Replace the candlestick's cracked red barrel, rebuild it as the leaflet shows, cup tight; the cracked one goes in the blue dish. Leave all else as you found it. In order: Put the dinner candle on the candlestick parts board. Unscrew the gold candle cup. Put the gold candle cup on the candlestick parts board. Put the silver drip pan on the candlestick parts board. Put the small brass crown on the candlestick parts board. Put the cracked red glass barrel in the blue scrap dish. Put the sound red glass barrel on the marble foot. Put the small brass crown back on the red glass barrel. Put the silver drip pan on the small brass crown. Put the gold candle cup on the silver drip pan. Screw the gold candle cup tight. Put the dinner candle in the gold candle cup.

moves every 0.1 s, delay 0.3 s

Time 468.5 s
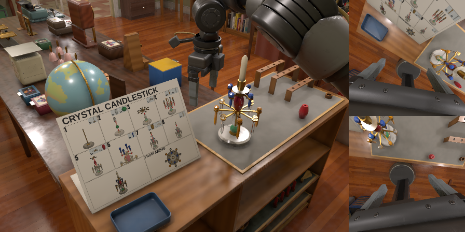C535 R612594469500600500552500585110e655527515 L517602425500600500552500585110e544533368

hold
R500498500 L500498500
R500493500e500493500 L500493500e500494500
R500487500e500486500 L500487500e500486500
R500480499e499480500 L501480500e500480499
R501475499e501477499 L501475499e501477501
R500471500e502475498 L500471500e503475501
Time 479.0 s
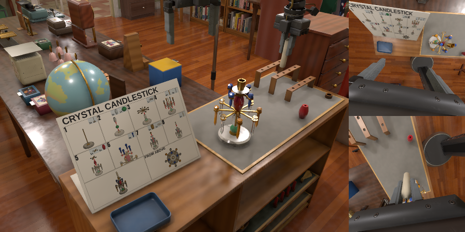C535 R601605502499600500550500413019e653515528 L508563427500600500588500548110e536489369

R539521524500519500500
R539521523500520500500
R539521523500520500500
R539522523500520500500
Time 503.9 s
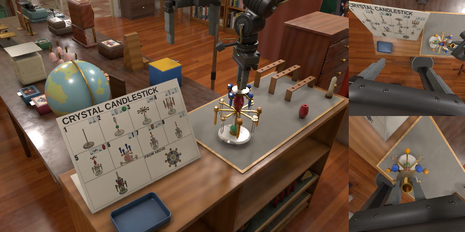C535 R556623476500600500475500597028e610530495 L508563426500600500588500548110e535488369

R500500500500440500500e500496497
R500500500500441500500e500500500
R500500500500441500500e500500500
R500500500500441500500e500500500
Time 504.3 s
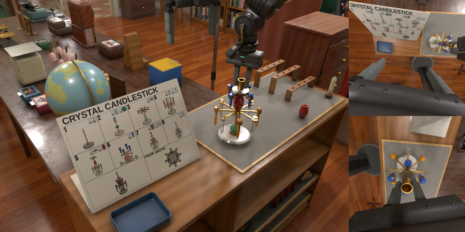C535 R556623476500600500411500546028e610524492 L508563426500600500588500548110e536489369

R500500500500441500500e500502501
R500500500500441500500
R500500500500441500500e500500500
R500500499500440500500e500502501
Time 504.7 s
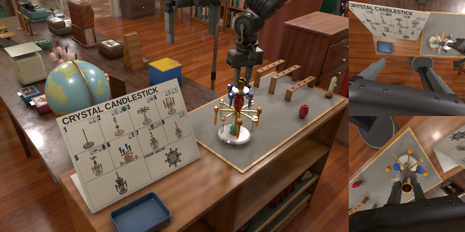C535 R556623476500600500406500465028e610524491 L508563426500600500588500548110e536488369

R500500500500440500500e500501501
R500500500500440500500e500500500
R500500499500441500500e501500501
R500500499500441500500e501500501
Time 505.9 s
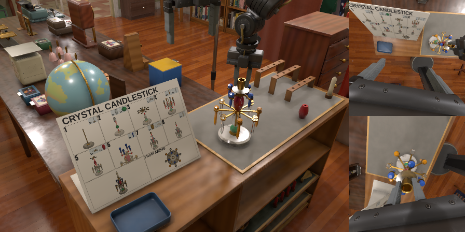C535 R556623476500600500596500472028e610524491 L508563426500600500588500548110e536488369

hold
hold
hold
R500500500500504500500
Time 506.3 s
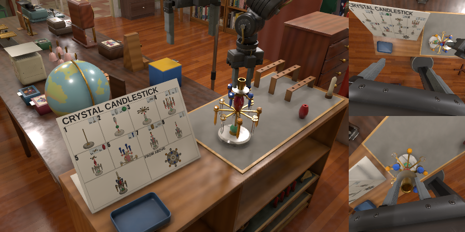C535 R556623476500600500597500525041e610522490 L508563426500600500588500548110e535488369

R500500499500523500500
R500500500500544500500
R500500500500556500500
R501500500500559500500
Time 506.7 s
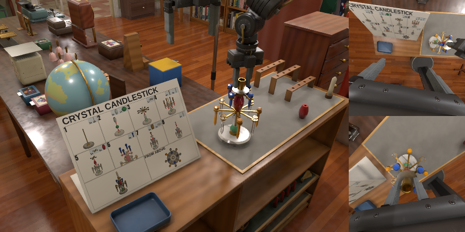C535 R556623476500600500597500523036e610522490 L508563426500600500588500548110e535488369

R500500500500560500500
R500500500500560500500
R500500500500559500500
R500499500500559500500
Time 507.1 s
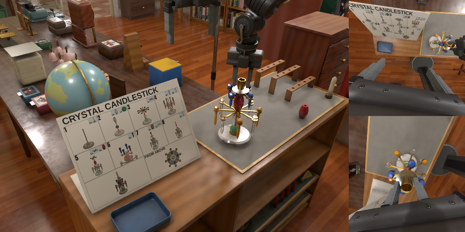C535 R556623476500600500589500455036e610527494 L508563426500600500588500548110e535488369

R501500500500559500500e500505502
R501500500500559500500e500499500
R501500500500559500500e500500500
R500500499500559500500e499501499
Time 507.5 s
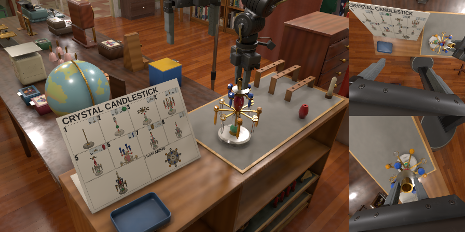C535 R556623476500600500526500403036e610534497 L508563426500600500588500548110e535488369

R500500500500559500500e499501499
R500500500500559500500e499500499
R500500500500559500500e500498499
R500500500500559500500e500498499
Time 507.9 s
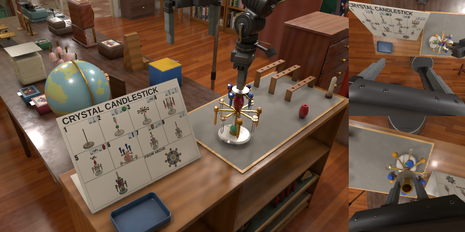C535 R556623476500600500446500416036e610534497 L508563426500600500588500548110e536489369

R500499500500560500500e500500500
R501500500500559500500e500502501
R501500500500560500500e500502501
R500500500500559500500e500498499
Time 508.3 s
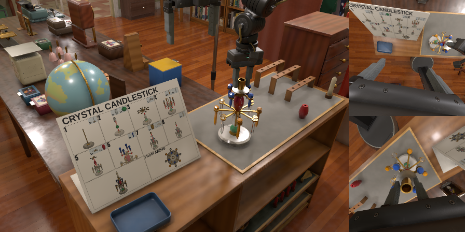C535 R556623476500600500401500484036e610533497 L508563427500600500588500548110e536489369

R500500500500560500500e499501499
R500500499500559500500e499501499
R500500499500560500500e500499499
R500499500500559500500e500500500
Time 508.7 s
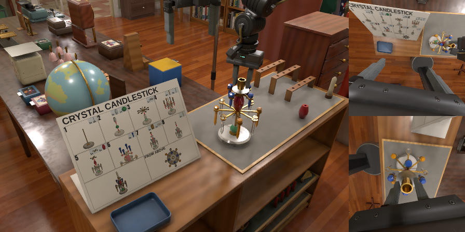C535 R556623476500600500422500562036e610534497 L508563427500600500588500548110e536488369

R501500500499559500500e500501501
R501500500499555500500
R501500501500537500500
hold
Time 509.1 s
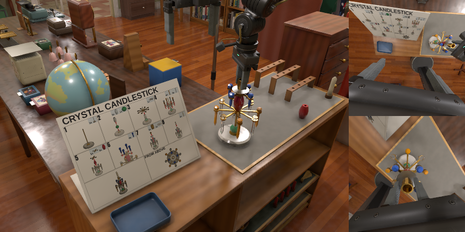C535 R556623476500600500494500600036e610534496 L508563426500600500588500548110e536489369

hold
R500500499500500500486
hold
hold
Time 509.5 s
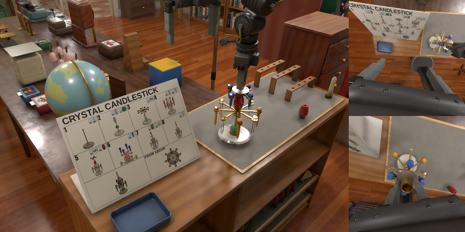C535 R556623476500600500545500589036e610535497 L508563427500600500588500548110e535488369

hold
hold
hold
R500500500500476500500e500492497
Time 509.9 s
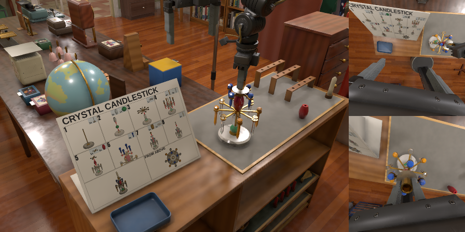C535 R556623476500600500545500589027e610535497 L508563427500600500588500548110e535488369

R500500500500453500500
R500500499500442500500
R500500500500441500500e500484493
R500500500500440500500
R500500500500440500500
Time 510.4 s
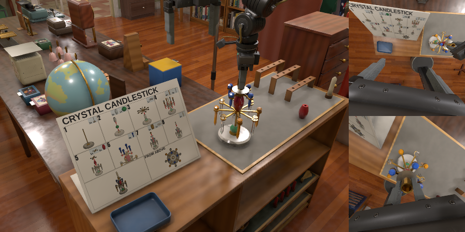C535 R556623476500600500506500600027e610533496 L508563426500600500588500548110e536489369

R500500500500441500500
R500500500500441500500
R500500500500441500500e500492494
R500500500500441500500e500496497
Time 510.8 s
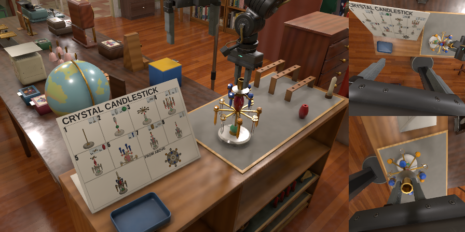C535 R556623476500600500430500571027e610527494 L508563426500600500588500548110e535488369

R500500500500441500500e500500500
R500500500500440500500e500501501
R500500500500440500500e500500500
R500500500500441500500e500500500
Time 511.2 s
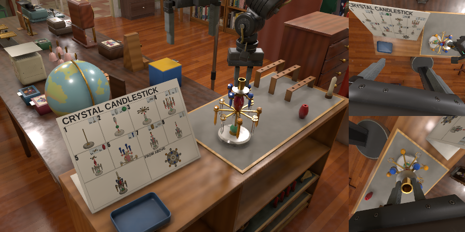C535 R556623476500600500400500496027e610524491 L508563426500600500588500548110e536489369

R500500500500440500500e500500500
R500500500500441500500e500500500
R500500500500441500500e500500500
R500500500500440500500e500502501
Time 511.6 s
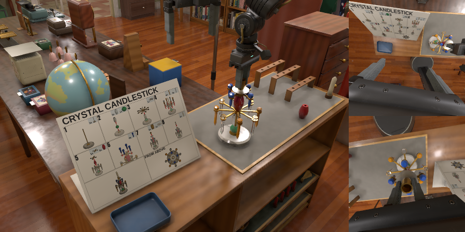C535 R556623476500600500436500423027e610524491 L508563426500600500588500548110e535488369

R500500500500440500500e500502501
R500500500500441500500e500500500
R500500499500440500500e500499499
R500500499500440500500e500499499
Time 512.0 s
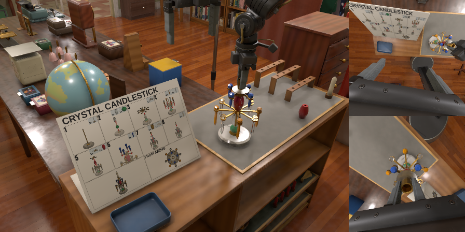C535 R556623476500600500514500401027e610524491 L508563426500600500588500548110e535488369

R500500499499441500500e500498499
R500500499499441500500e500499500
R500500499500441500500e500502501
R500500499500444500515
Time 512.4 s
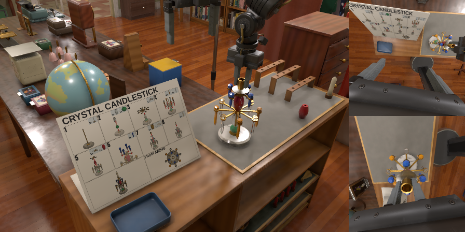C535 R556623476500600500583500444027e610524491 L508563427500600500588500548110e536489369

R500500500500463500509
R500500499500484500500
hold
R500499500500504500500
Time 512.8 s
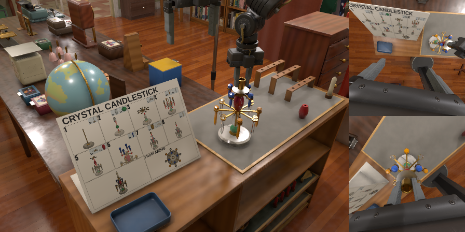C535 R556623476500600500598500519027e610523491 L508563427500600500588500548110e536489369

R500500501500524500500
R500500501500545500500
R500500501500557500500
R500500500500559500500
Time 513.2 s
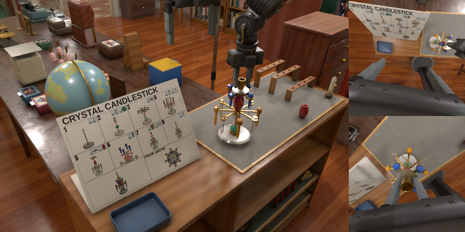C535 R556623476500600500598500521036e610522490 L508563426500600500588500548110e536489369

R500500500500559500500
R501500500500560500500
R501500500500560500500
R500500500500560500500e500509504
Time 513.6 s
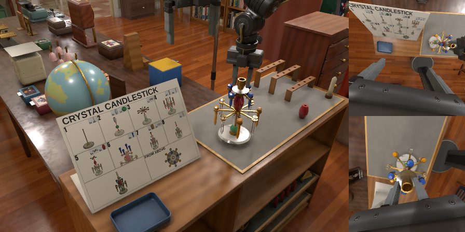C535 R556623476500600500584500446036e610528494 L508563426500600500588500548110e536489369

R500500500500559500500
R500499500500559500500e500500500
R500500500500559500500e500500500
R500500499501559500500e499499498
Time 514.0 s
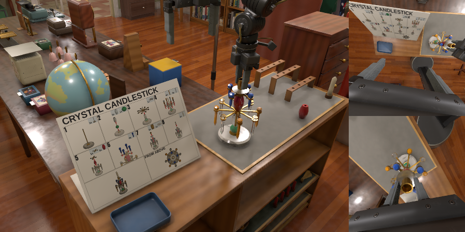C535 R556623476500600500516500401036e610533496 L508563427500600500588500548110e536489369

R501500499500559500500e500497499
R501500500500559500500e500498499
R500500501500559500500e500500500
R500500500500559500500e500500500
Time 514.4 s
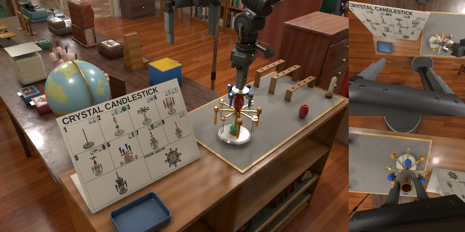C535 R556623476500600500437500422036e610534497 L508563426500600500588500548110e536488369

R500500500500560500500e500500500
R500500500500559500500e500500500
R500499500500559500500e499503500
R500499500500559500500e500501500
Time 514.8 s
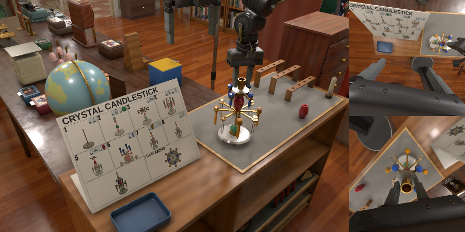C535 R556623476500600500400500494036e610533497 L508563427500600500588500548110e536488369

R501500500500559500500e500498499
R501500500500559500500e500498499
R500500499500560500500e500500500
R500500499499560500500e500500500
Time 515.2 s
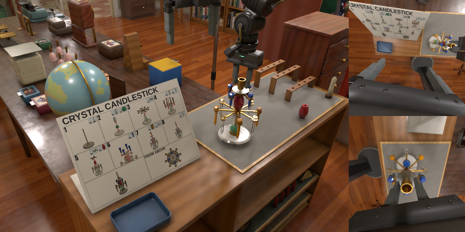C535 R556623476500600500428500570036e610534497 L508563426500600500588500548110e536489369

R500500500500560500500e500500500
R500500501500556500500
R500499500500536500500
R501500500500515500500
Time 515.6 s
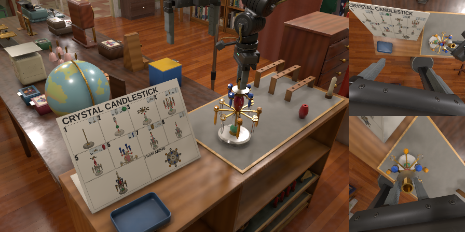C535 R556623476500600500504500600036e610533496 L508563426500600500588500548110e536488369

hold
R500500500500500500486
hold
hold
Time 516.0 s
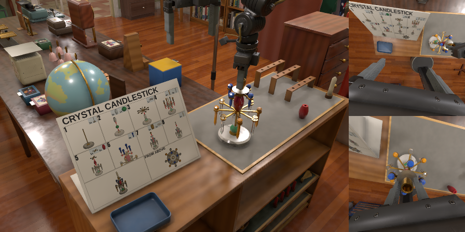C535 R556623476500600500545500589036e610535497 L508563427500600500588500548110e536489369

hold
hold
hold
R500500499500476500500
R500500499500453500500
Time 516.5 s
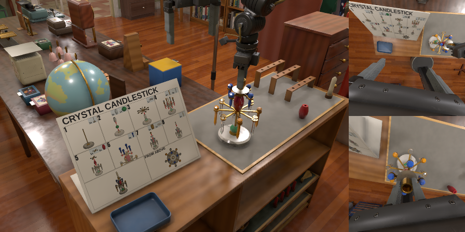C535 R556623476500600500545500589027e610535497 L508563427500600500588500548110e536489369

R500500499500441500500e501485495
R500500500500442500500
R501500500500441500500
R501500500500441500500e500484492
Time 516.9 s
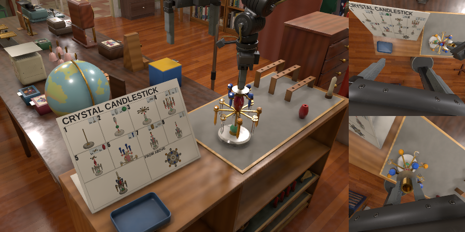C535 R556623476500600500505500600027e610533496 L508563427500600500588500548110e536489369

R500500500500440500500
R500500500500441500500
R500500500500441500500e499493494
R500500500500441500500e500498499
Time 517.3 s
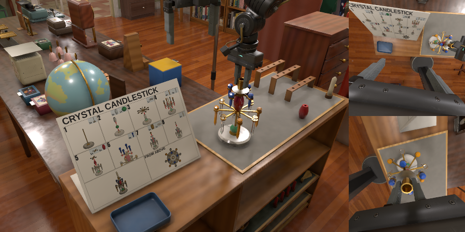C535 R556623476500600500430500571027e610527494 L508563426500600500588500548110e536489369

R500500500500440500500e500501501
R500500500500440500500
R500500500500440500500e500499499
R500500500500441500500e500502501
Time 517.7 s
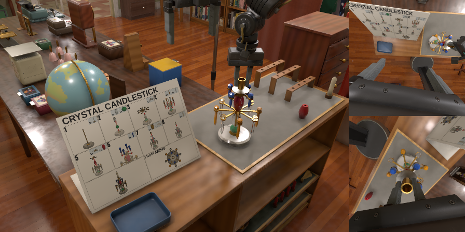C535 R556623476500600500400500496027e610524492 L508563426500600500588500548110e536489369

R500500500500441500500e500502501
R500500500500440500500e500500500
R500500500500441500500e500500500
R500500500500441500500e500501501
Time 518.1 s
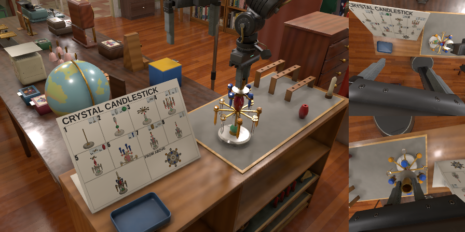C535 R556623476500600500436500423027e610524491 L508563426500600500588500548110e535489369

R500500500500441500500
R500500500500440500500e500499499
R500500499500440500500e500501500
R500500500500440500500e500502501
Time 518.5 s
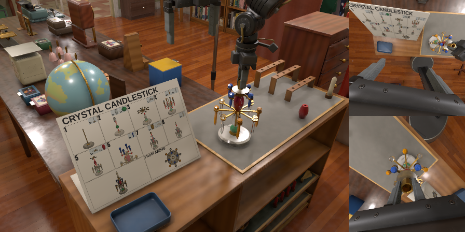C535 R556623476500600500514500401027e610524491 L508563426500600500588500548110e536488369

R500500500499441500500e500500500
R500500500499440500500e500501501
R500500499500441500500
R500500499500445500500
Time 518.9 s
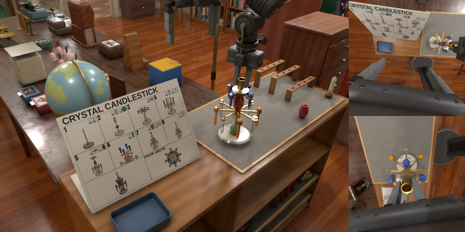C535 R556623476500600500583500444027e610523491 L508563427500600500588500548110e536489369

R500499499500464500500
R500498499500485500500
hold
hold
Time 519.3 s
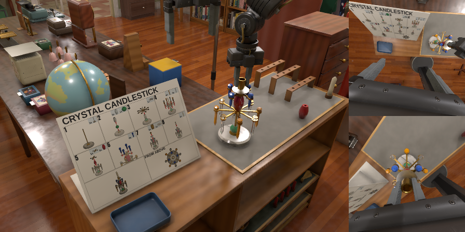C535 R556623476500600500598500519027e610521489 L508563427500600500588500548110e536489369

hold
R500494500
R502487500499501500500
R509481503499502500500
R520480508500503500500
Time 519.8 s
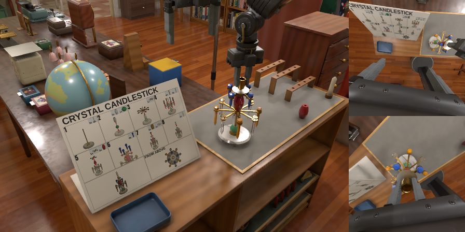C535 R556622476500600500597500525027e610520489 L508563427500600500588500548110e536489369

R534486514500505500500
R546495518500507500500
R551502520500508500500
R551506520500508499500
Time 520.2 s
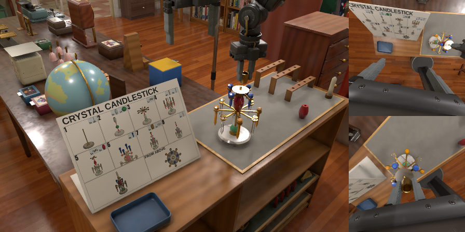C535 R559616477500600500597500523027e614515492 L508563426500600500588500548110e536489369

R548513519500509499500
R544522517500509499500
R537533514500509500500e518531534
R530541511500509500500e512540531
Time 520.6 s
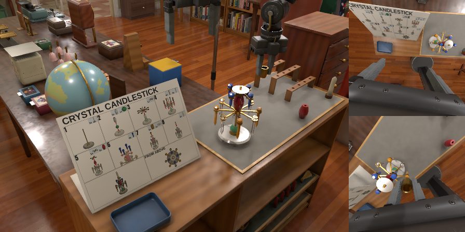C535 R579616485500600500599500513027e627511506 L508563427500600500588500548110e536489369

R524548510500508500500e505544523
R519550508500508500500e504549520
R516551506500508500500e507556520
R516551505500508500500e510558518
